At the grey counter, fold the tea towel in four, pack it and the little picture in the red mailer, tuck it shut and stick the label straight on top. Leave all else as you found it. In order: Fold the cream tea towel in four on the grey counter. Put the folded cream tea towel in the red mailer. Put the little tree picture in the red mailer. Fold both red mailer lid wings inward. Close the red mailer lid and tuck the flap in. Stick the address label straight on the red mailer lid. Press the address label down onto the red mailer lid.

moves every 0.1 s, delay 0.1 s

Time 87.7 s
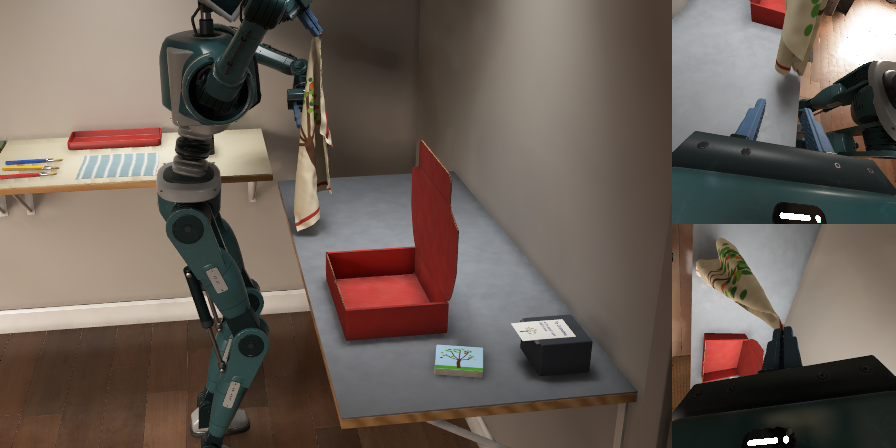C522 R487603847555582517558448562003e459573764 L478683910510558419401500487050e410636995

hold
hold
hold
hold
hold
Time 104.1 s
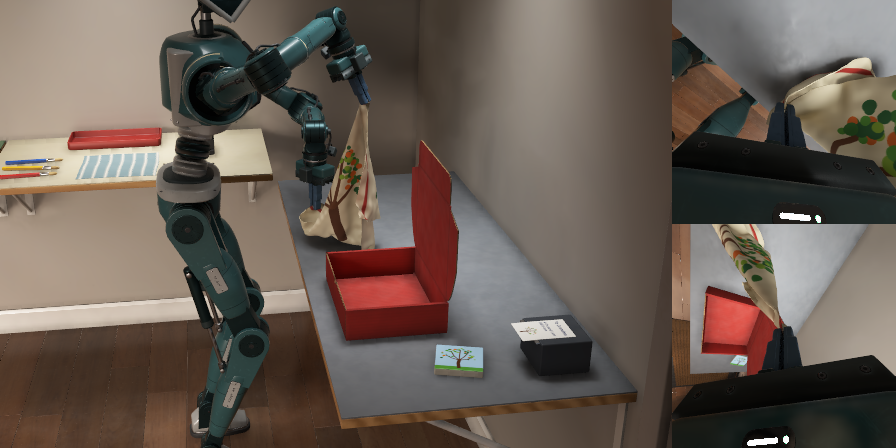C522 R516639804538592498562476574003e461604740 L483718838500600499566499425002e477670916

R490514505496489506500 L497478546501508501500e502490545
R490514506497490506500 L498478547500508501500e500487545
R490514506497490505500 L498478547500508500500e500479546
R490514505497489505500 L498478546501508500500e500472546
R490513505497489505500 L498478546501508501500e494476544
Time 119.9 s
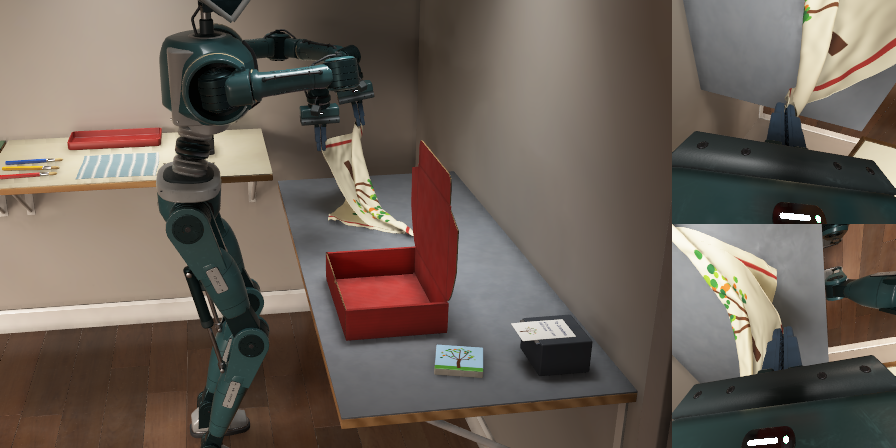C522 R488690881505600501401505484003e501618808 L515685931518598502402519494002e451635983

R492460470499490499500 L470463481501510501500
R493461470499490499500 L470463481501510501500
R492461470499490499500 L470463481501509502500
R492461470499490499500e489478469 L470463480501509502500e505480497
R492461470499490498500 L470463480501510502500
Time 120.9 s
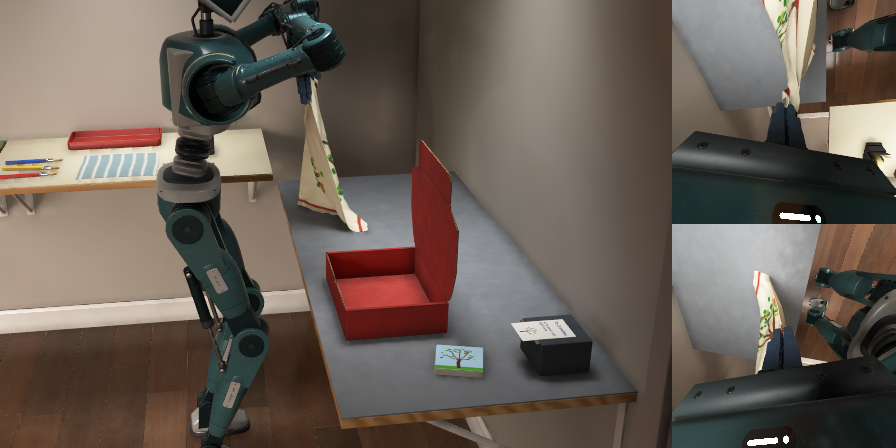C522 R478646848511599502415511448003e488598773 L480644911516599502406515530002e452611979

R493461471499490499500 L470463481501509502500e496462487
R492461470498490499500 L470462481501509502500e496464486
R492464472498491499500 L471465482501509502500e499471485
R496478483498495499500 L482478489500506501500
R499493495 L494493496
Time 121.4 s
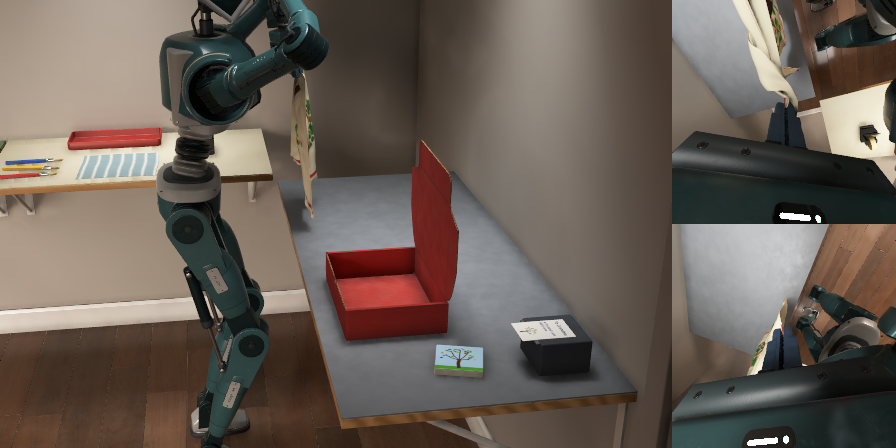C522 R473627834513599503426512434003e480595762 L465627903514599502411512544002e451596973

hold
hold
L500499499
hold
hold
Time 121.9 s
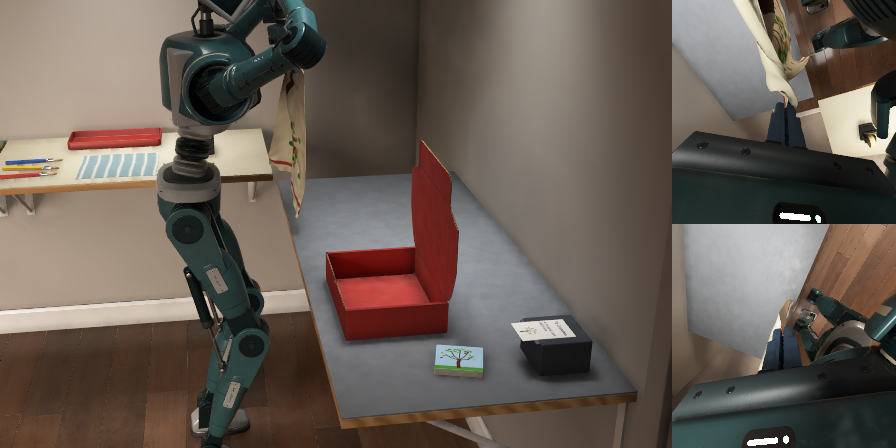C522 R473625833514599502427511433003e479595762 L464625902514599502412512546002e451594972

hold
hold
hold
hold
hold
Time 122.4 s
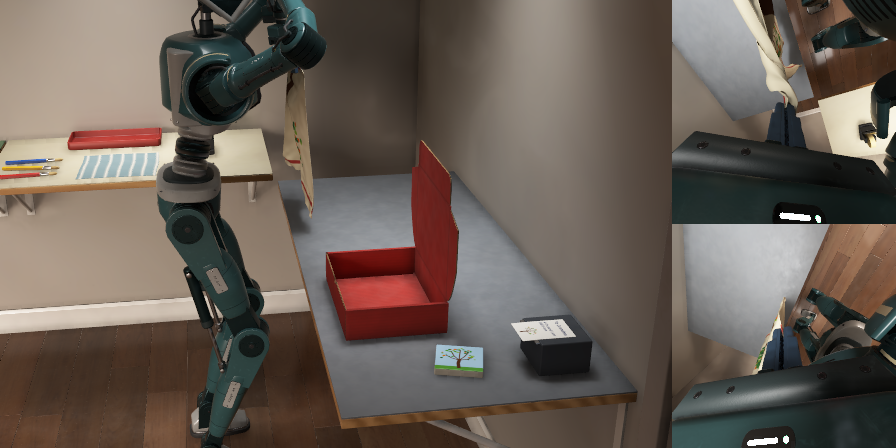C522 R473625833514599502427511433003e479595762 L464625902514599502412512546002e451594972

hold
hold
hold
hold
hold
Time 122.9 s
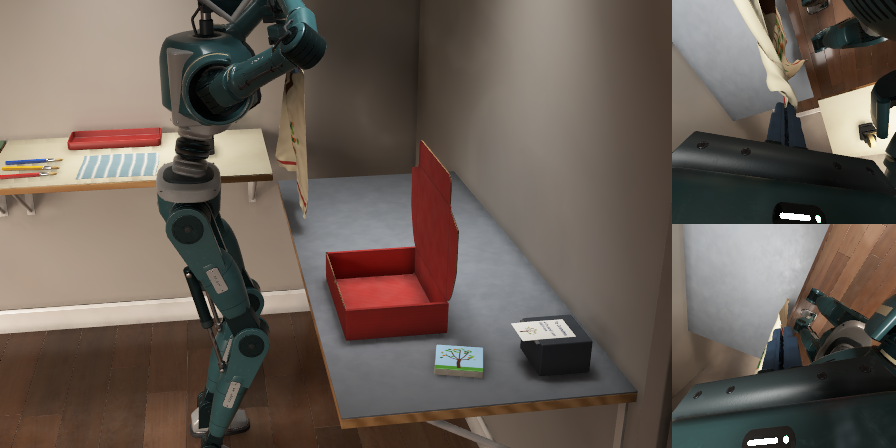C522 R473625833514599502427511433003e479595762 L464625902514599502412512546002e451594972

hold
hold
hold
hold
hold
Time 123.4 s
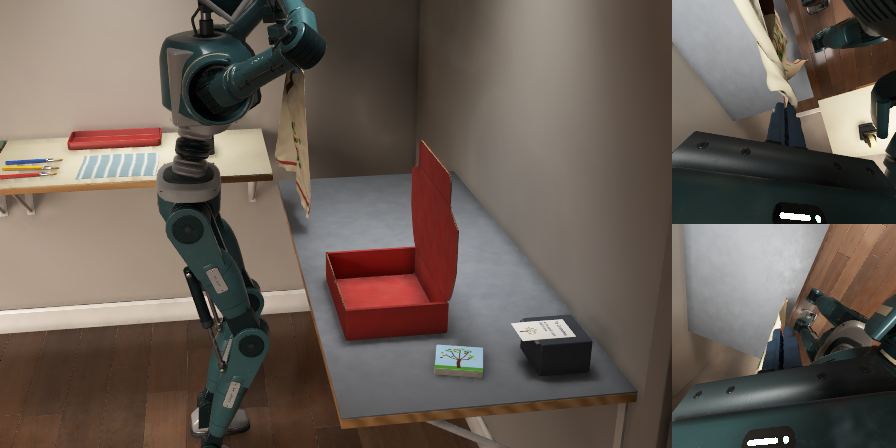C522 R473625833514599502427511433003e479595762 L464625902514599502412512546002e451594972

hold
hold
hold
hold
hold
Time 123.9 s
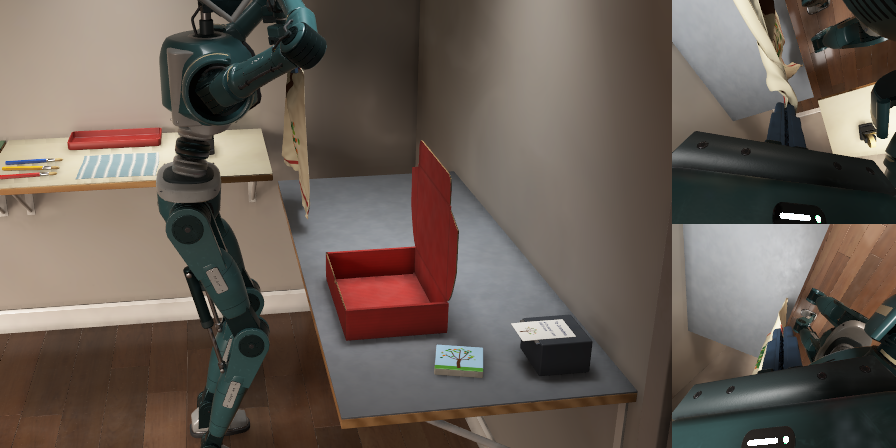C522 R473625833514599502427511433003e479595762 L464625902514599502412512546002e451594972

hold
hold
hold
hold
hold
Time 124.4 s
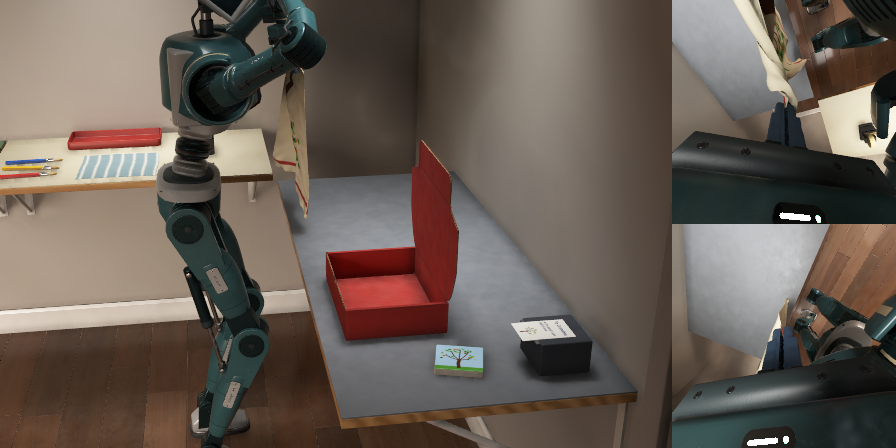C522 R473625833514599502427511433003e479595762 L464625902514599502412512546002e451594972

hold
hold
hold
hold
hold
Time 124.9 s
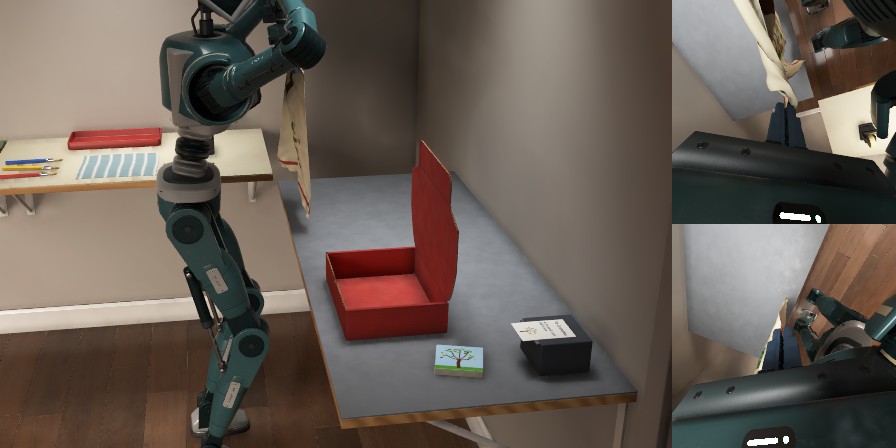C522 R473625833514599502427511433003e479595762 L464625902514599502412512546002e451594972

hold
hold
hold
hold
hold
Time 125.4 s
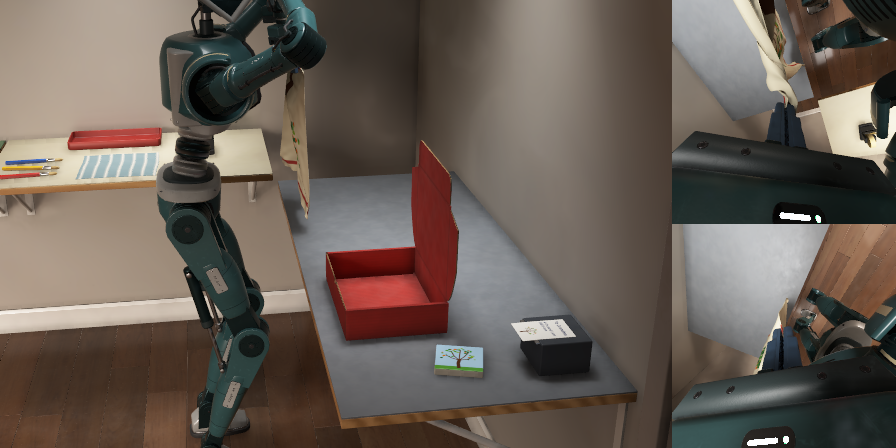C522 R473625833514599502427511433003e479595762 L464625902514599502412512546002e451594972

hold
hold
hold
hold
hold
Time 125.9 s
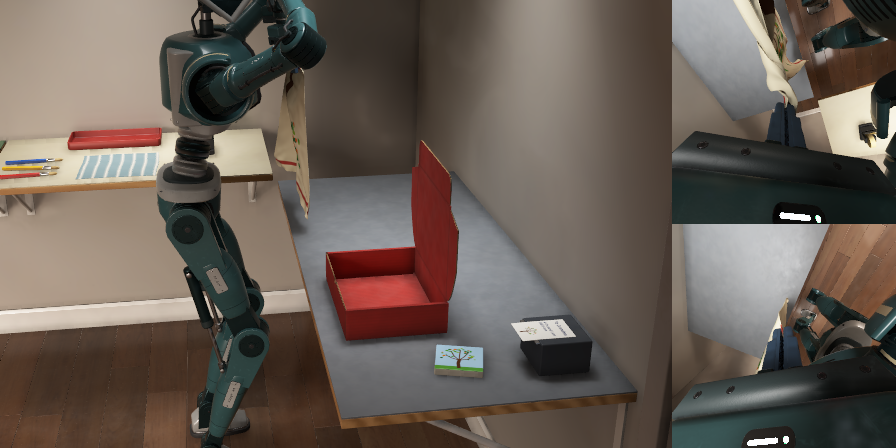C522 R473625833514599502427511433003e479595762 L464625902514599502412512546002e451594972

hold
hold
hold
hold
hold
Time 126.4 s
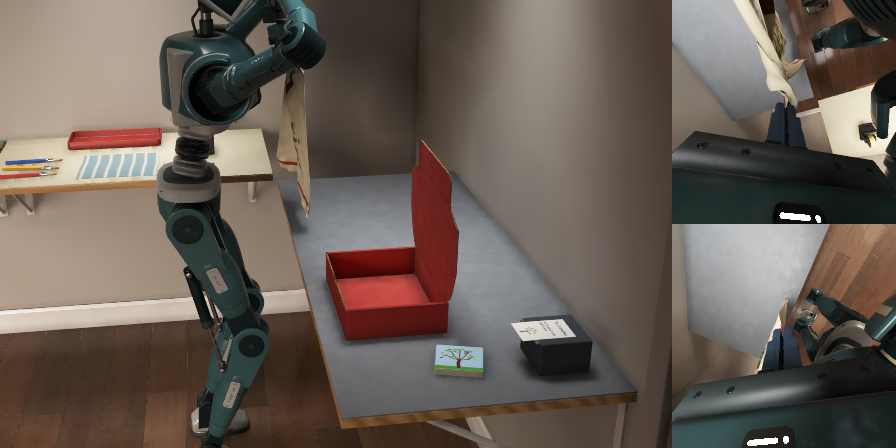C522 R473625833514599502427511433003e479595762 L464625902514599502412512546002e451594972

R516515502500500498500 L517515503501500499500
R533529505501500496500 L534529505501500497500
R541534507501500496500 L542535505501500496500
R541533507501499496500e509520499 L541534505501500495500
R540531507501499495500e507517499 L540532506501500495500
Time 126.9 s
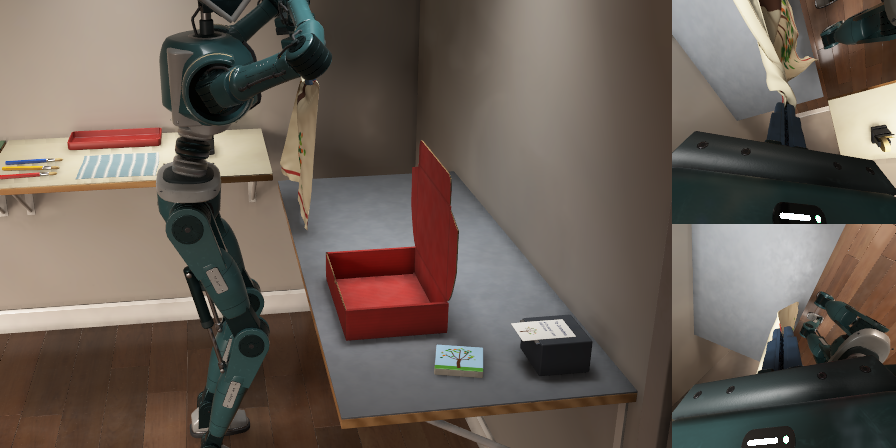C522 R485635835517598502427514433003e483602761 L476635903517599502412514546002e455601973

R540530506501500495500 L541531506501500495500
R542530506501500495500 L543530507501500495500e507517501
R543530506501500495500 L543530507501500495500e506514500
R542530507501500495500 L542530507501500495500
R542531507501500495500 L541531506501501495500
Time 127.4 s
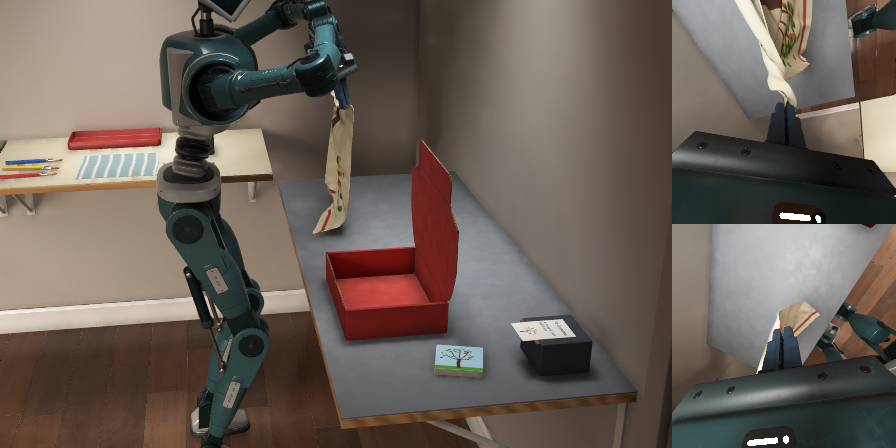C522 R507652838525597503429521433003e488612762 L499652906525597504414520546002e459611974

R540534506501500495500 L540534506500501495500
R537536505501500495500 L538536506500500495500
R535537505501500495500 L535538506501500495500
R534539505501500495500 L534539505501500495500
R533540505501499495500 L533540505501500495500
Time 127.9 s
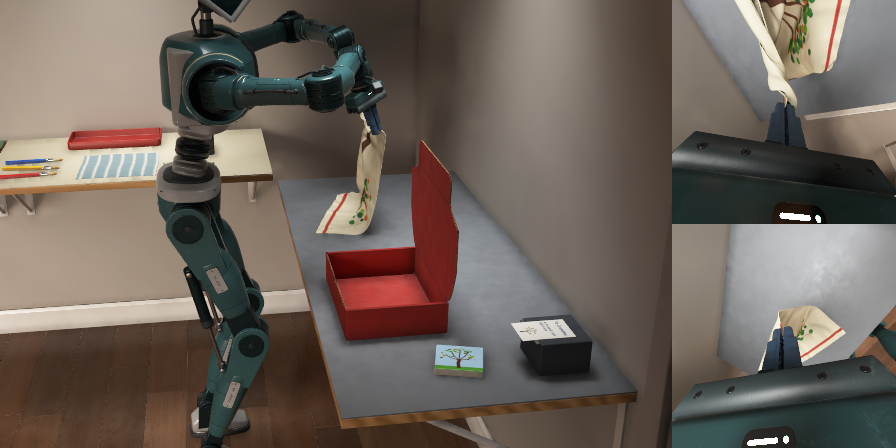C522 R531673841534594504431528434003e492625766 L522673909533594504416527547002e466624971

R533540505501499495500e506516511 L533540505501500495500e510517491
R533540505501500495500 L533540506501500495500
R533540505501500496500 L533540506501500495500
R532541505501500496500 L531541505501500495500
R530541505501500495500 L529542505501500495500
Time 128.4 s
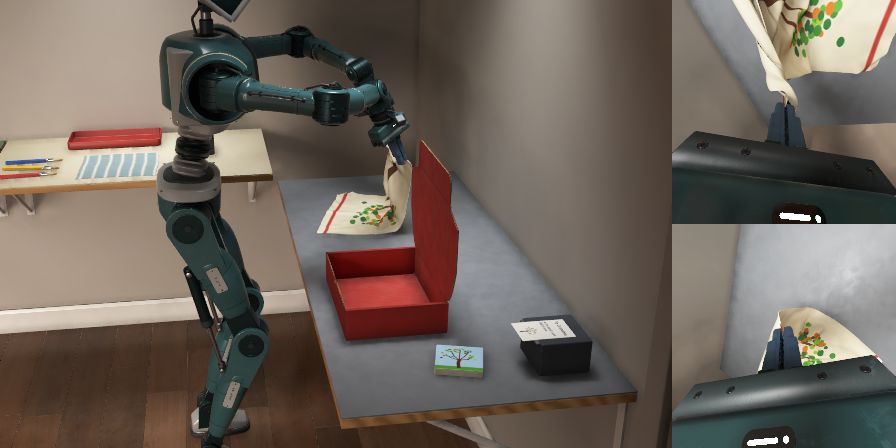C522 R547693843540592505433533433003e495633771 L539693911540592506418533547002e470633966

R526544504501500495500 L526544504500501495500
R522546503501500495500 L522546503500501495500
R518548502501500495500 L517548503501500495500e505524485
R514549503501500495500 L514549502501500495500e504525484
R513550503501500495500 L513549502501500495500e503527482
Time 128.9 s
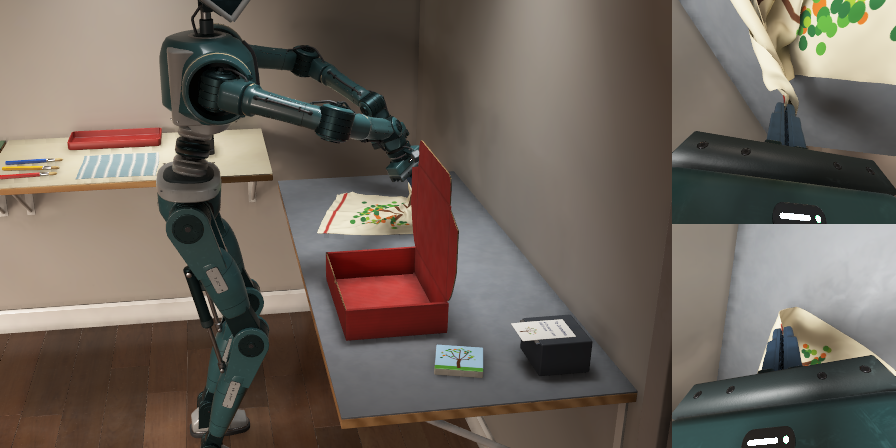C522 R562721844548587506436540434003e497649782 L553721913548587506422540548002e474649956

R512547502501500496539 L511546502500500495540e502526482
R507528501 L507528501500500497500
R502509500500500498500
L500500499
hold
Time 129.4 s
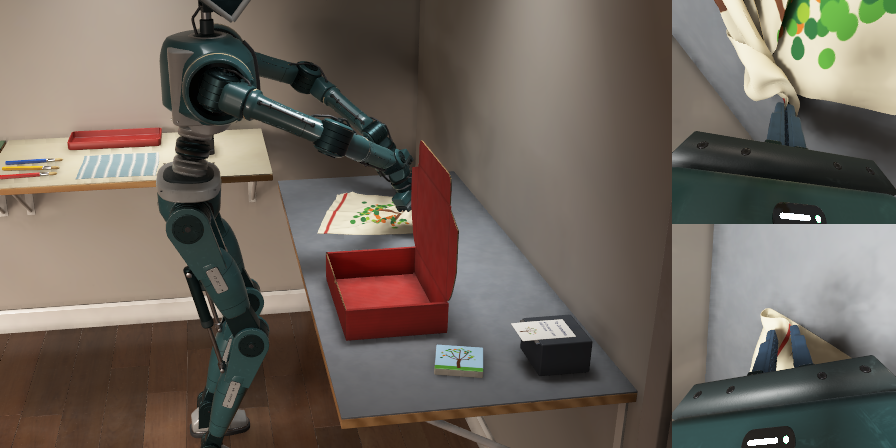C522 R566736845553585506439543434028e496657787 L557736913552585507424543548002e475656951

hold
hold
hold
hold
hold
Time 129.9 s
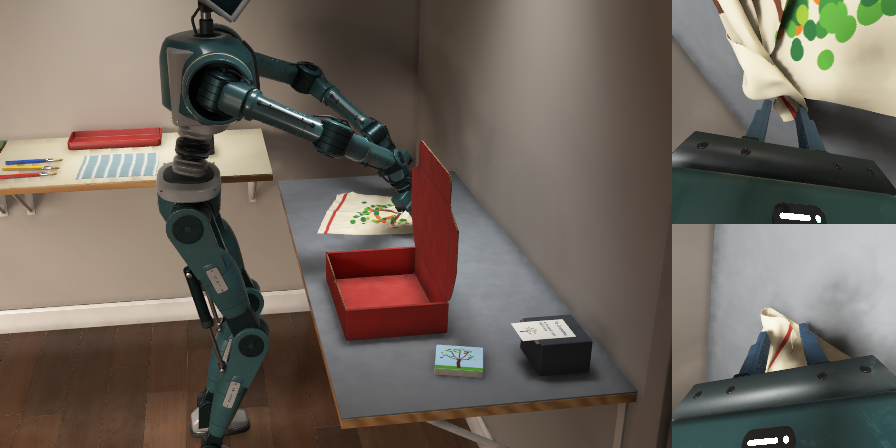C522 R565736845553585507439543434042e496657787 L557736913552585507424543548039e475656951

R499496500 L500496500
R495479498 L496479498
R489463495 L490463497
R478463488500500502500 L483466500
R469471483499499504500 L477478505498497500500
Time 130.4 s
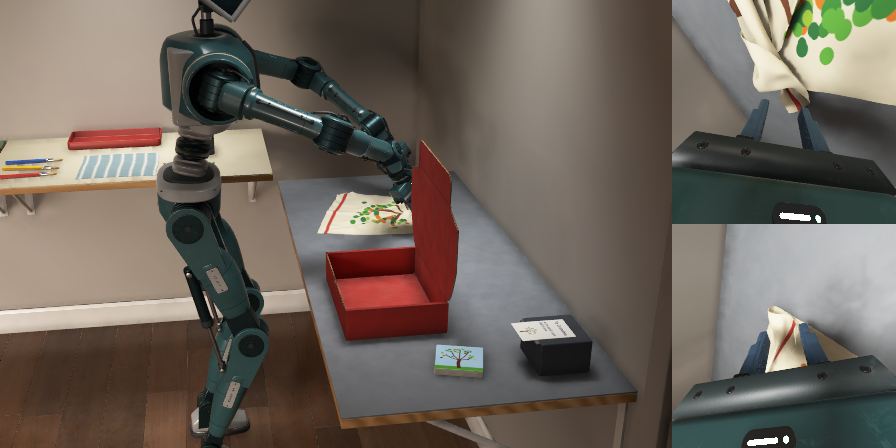C522 R563728844553585507439543434042e496652782 L555727913553585507424543548042e474652955

R464477481498498507500 L475485507490484502500
R461479482497497510500 L474485507482470504500
R458483484497497511500e493482478 L473486507479463505500e486499517
R455489486496497512500 L472487506480462505500e487499515
R452497490496497512500 L471489505481461505500e487501513
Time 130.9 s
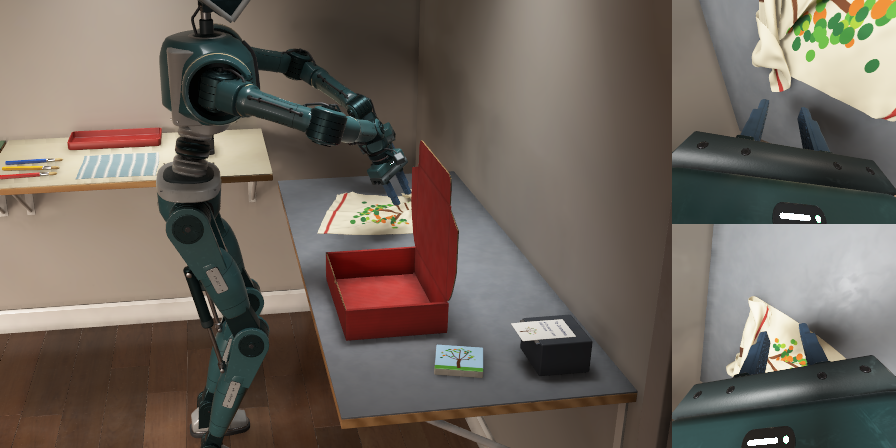C522 R540714834539592505436531430042e491641764 L539717917544589506411545497042e465649968

R451503495497497512500 L470492503482460506500
R450507497497497512500 L469495500483460506500
R450508498497496513500 L469498496485460506500
R451508498498496512500 L469501494486460506500
R451509499498497512500 L469504493487459506500
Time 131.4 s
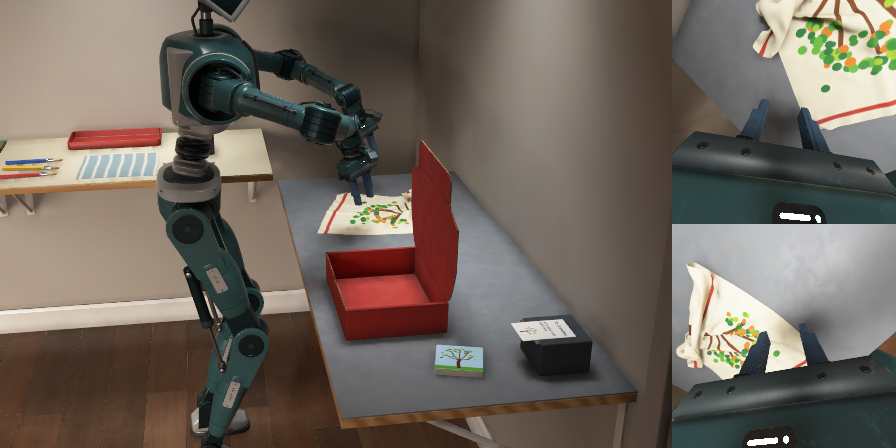C522 R516715832519598502436514425042e489641761 L523713917531595504433525430042e459651973

R450508499498497512500 L469505492489458506500e493510502
R454507499498496511500 L469506491490458506500e494509501
R472505498499498507500 L469506491491458506500e493510501
R491501500 L470506491492458507500e493512500
L470506491493457507500e493513499
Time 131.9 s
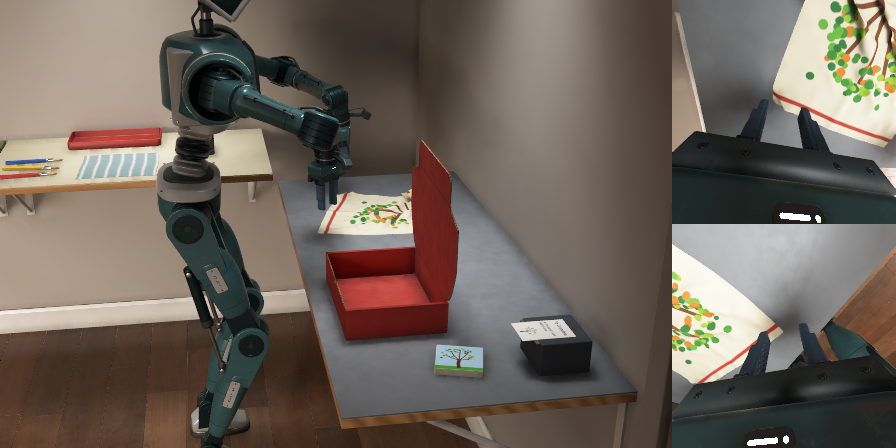C522 R492719832501600500439500421042e487644760 L506716913517599502504502400042e455657974

L469506491495457507500e493513499
R501500500 L469506491496457507500e492513499
L472505492497460507500e492512498
L483503495499476505500
L494502498500492502500
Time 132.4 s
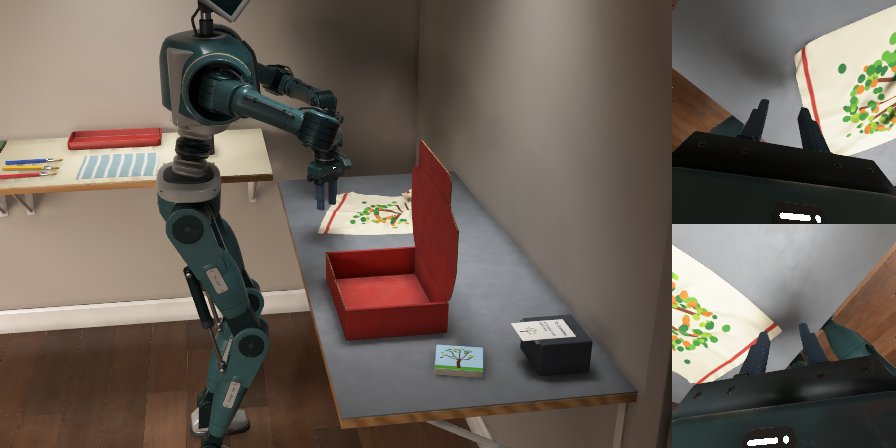C522 R492719832500600500439500421042e487644760 L489719908501600500575499434042e451664974

hold
L500500500
hold
hold
R495511512500506500500 L515509509500508500500
R491522523500513500500 L530519519500516500500
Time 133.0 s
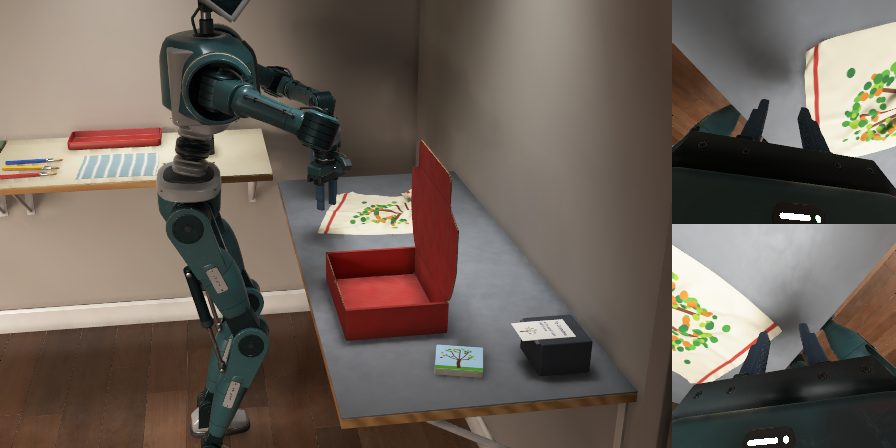C522 R492720833500600500438500422042e487644760 L488720908500600500578500438042e450665973

R491527525499515501500 L534525522500519500500
R492529521500514500500 L530527519500518500500
R494533513500512500500e502520517 L520533512500515500500
R497535506500509500500 L511539507500512499500
R499528502501505500500 L504532503
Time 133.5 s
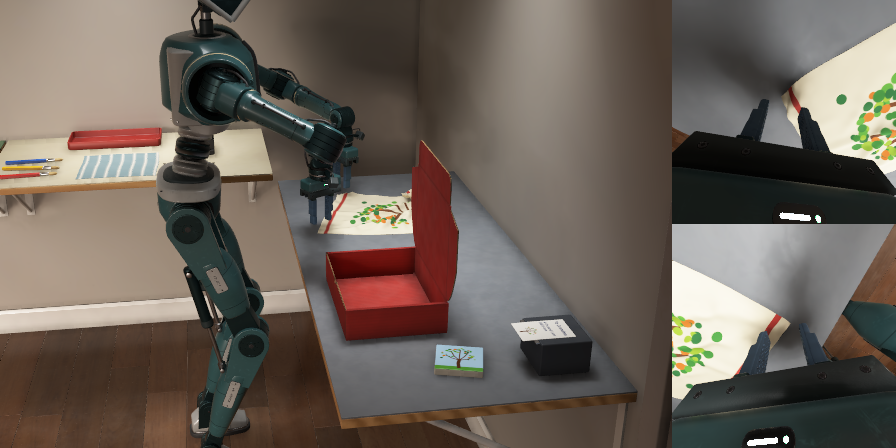C522 R488737843500600499420499440042e491655772 L504736917499600500555501417042e452666971

R499518500 L501519501500502500500
R500509499 L500509500
hold
hold
hold
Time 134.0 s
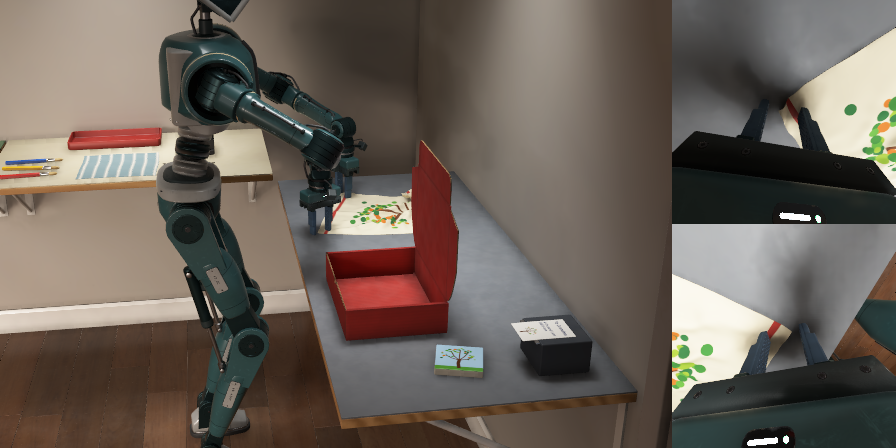C522 R488743843500600500418500442042e490660774 L505742918500600500552499414041e452669969

hold
R500502500499500501460 L499505500501499501460
R500502500499500501460 L499505500501499501460
R500502499500500500460 L498505501501500501462
hold
R498502498499500501500
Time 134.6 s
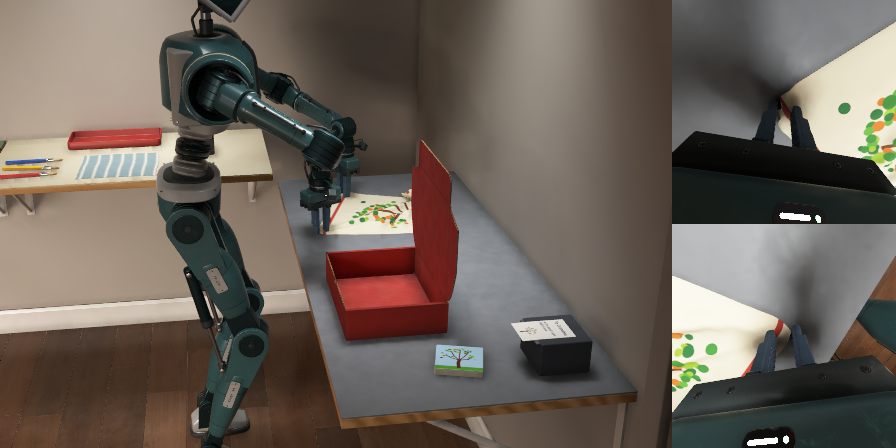C522 R488743844501600501418501442014e490660774 L505742917501600499552499414011e452670969

hold
R499502498
hold
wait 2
R499481497 L498483504501499501500e501490506
R499460496 L498460503501498500500e502482511
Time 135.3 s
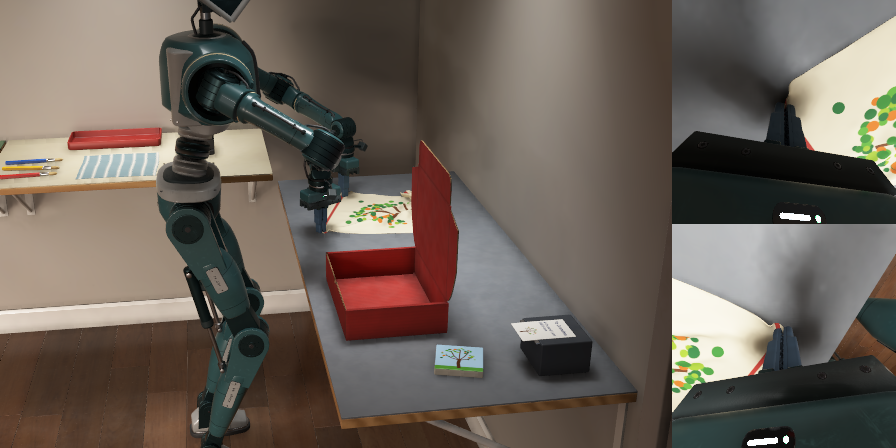C522 R488743844501600501418501442002e490660774 L505742917501600499552499414002e452670969

R499451495499499499500 L497448501501496499500e501480512
R497450495499498499500 L492448499502494499500e499481512
R495450494499498499500 L488449497502492498500
R493451493499498498500 L484450496501492498500
R493452493499498498500 L482450494500493498500
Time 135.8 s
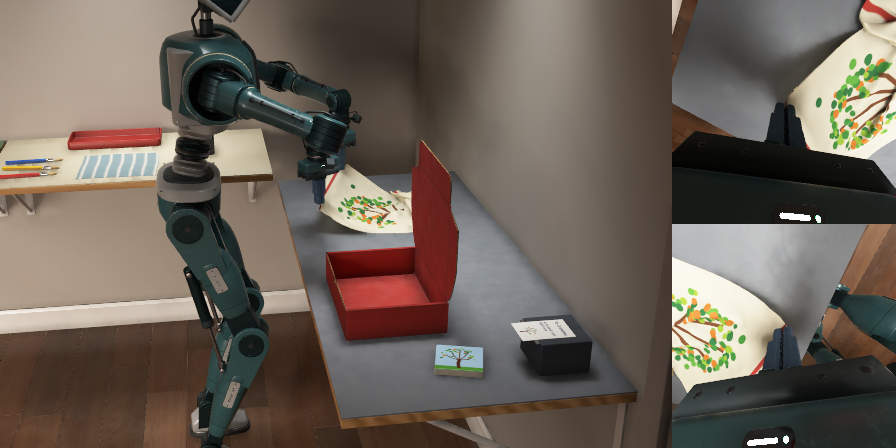C522 R487718843502600501419503441002e492648769 L501717916503600500558498419002e452660975

R493452493499498498500 L481450493501493498500
R493452493 L481451493501492498500
R493452494499499498500e500471495 L481451493500492498500e507479502
R493452494499498498500e499470496 L481451492499493499500e509468503
R493453494500498498500e497471496 L481451492500493499500e510457504
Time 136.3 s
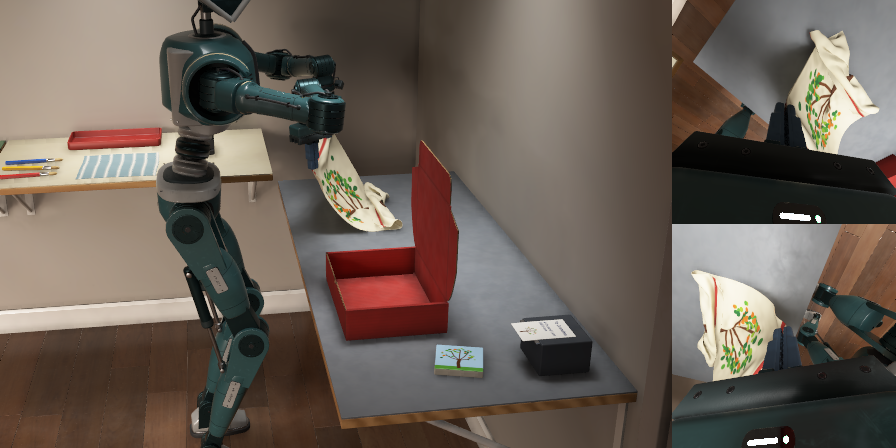C522 R483691840506600501421506439002e492633765 L490690912507600501569496427002e453651978

R493453494500498498500 L481451492500492498500e507454504
R493452494500498498500 L480451492499492498500e505454500
R494453495e497483498 L480451492499493498500e503456498
R494453495500499498500e494474499 L480451492500493498500e500454496
R494453495500498498500e491468498 L480451492500493499500e497452495
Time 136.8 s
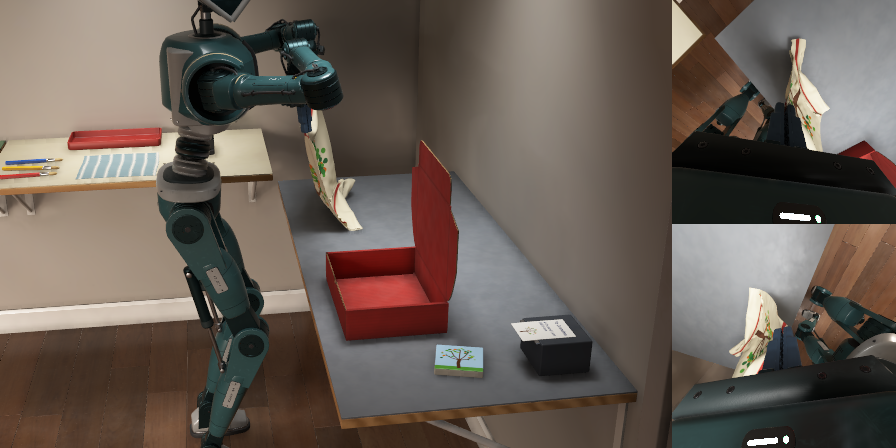C522 R478661836510599502424509436002e489615763 L479661907511599501578492438002e457622978

R493453495500498498500e491472499 L480451492499493499500e493453494
R493453495499499498500e492475501 L480451492499493498500e488454494
R494452495499499498500e487470499 L481452492499493498500e484454492
R494453495500498498500e482467496 L481452492499493498500e481456491
R494456495e478468495 L481455493499494498500e479460491
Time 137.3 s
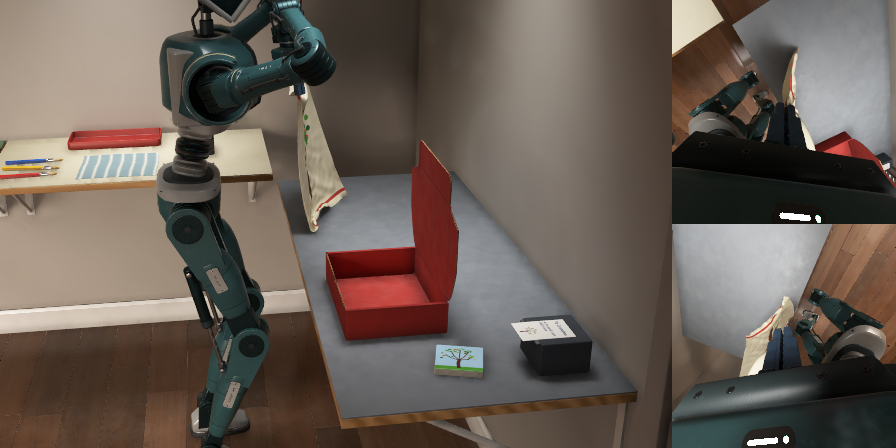C522 R474634833515599502426512433002e482599761 L468634903515599502585488449002e450596975

R496474497e485479497 L488473496500496499500e485476494
R499492500 Le494492498
hold
hold
R500500500500500499500
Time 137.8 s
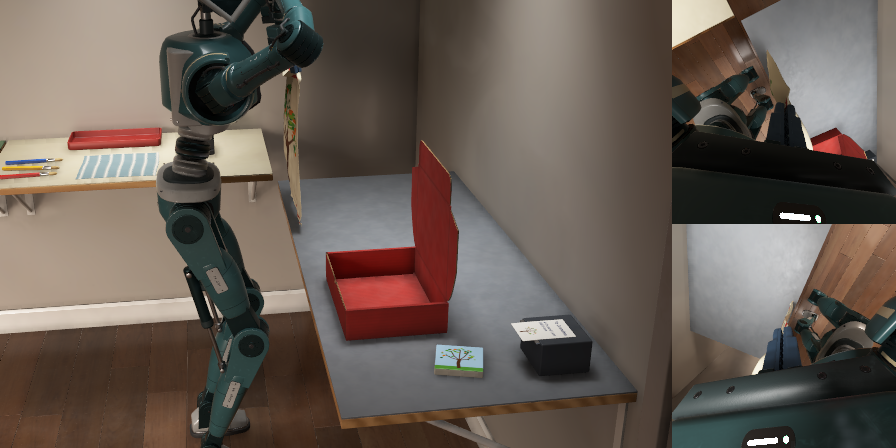C522 R473625833515599502427512433002e478593761 L464625902516599502588487454002e446590973

hold
R500500500
hold
hold
hold
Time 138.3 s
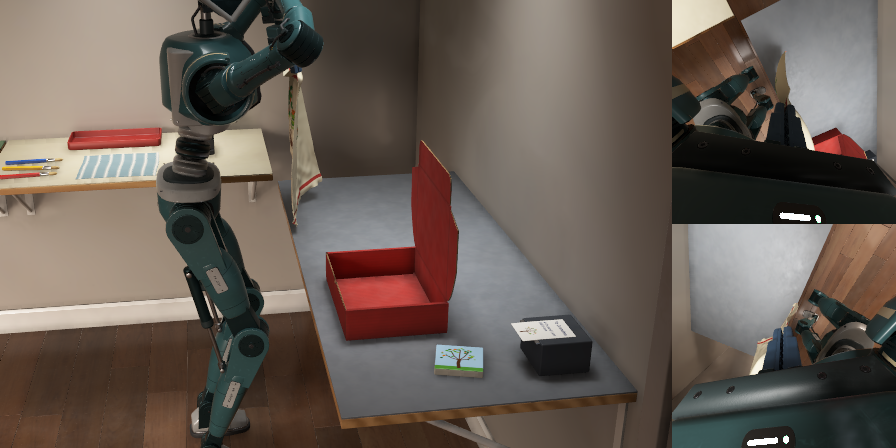C522 R473625832516599502427513433002e478593761 L464625902516599502588487454002e446590973

hold
R519514501500500498500 L519513504500500498500
R537527503501500496500 L537527508501500496500
R545531504501499495500 L545532509501499495500
R546529504501499494500e508520497 L546529509501499494500
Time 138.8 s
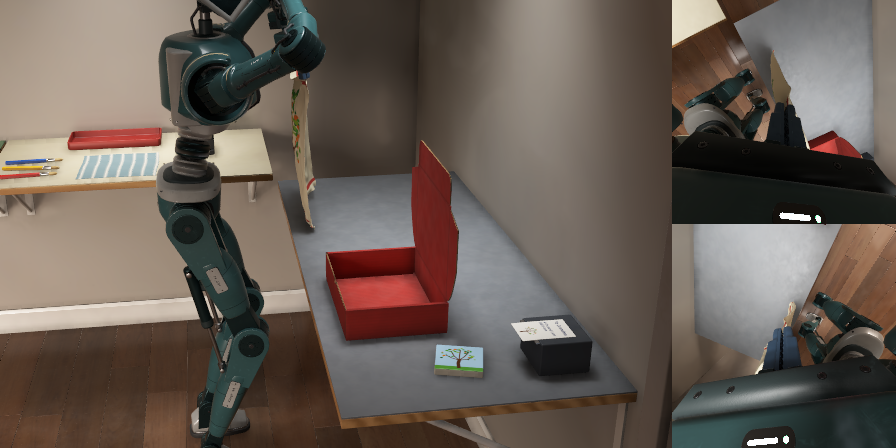C522 R481631833519598502427515433002e480598760 L472631904518598503587485453002e448594974

R545526505501500494500e507517499 L545526509501500494500
R547523506501500494500e508516502 L547524508501500494500
R550521507501500494500e509515504 L550522508501500494500
R550521507501500494500e509514506 L550521508501500494500
R548522507501500494500 L548523508501500494500
